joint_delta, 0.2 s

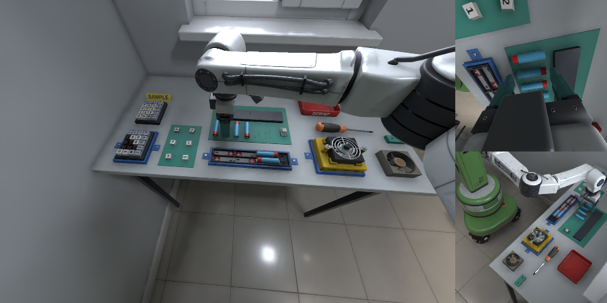R joints 9 88 -98 90 88 -82 -17, 852 287 36, 0 0 -100, 99 14 0, 75. Torso joints 308. Base. Camera 509 209 431, 51 11 -85, 21 -98 0

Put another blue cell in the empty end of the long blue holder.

R497491495493492505499500 B500500500
